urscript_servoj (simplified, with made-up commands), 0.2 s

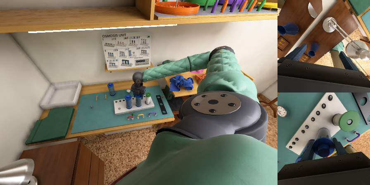R joints 58 78 -87 120 -110 70 107, 555 -459 154, 0 0 -100, -88 -47 0, 59. L joints 26 105 -20 134 104 -85 37, 470 494 514, 0 0 -100, 0 -100 0, 110. Torso joints 916. Base. Head -43 46. Camera 117 -55 836, 50 -47 -73, -68 -73 0
right: servoj([1.0197, 1.3613, -1.5126, 2.0918, -1.9277, 1.2152, 1.8683])
right: rq_move(119)
left: servoj([0.4512, 1.8378, -0.3531, 2.3360, 1.8217, -1.4816, 0.6524])
left: rq_move(0)
set_torso([0.916])
set_base([0.000, 0.000, 0.0000])
set_head([-0.7464, 0.8078])

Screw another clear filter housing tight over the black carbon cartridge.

right: servoj([0.9870, 1.3603, -1.4744, 2.0917, -1.9282, 1.2239, 2.3416])
right: rq_move(128)
set_base([0.000, 0.000, 0.0001])
set_head([-0.7445, 0.8072])
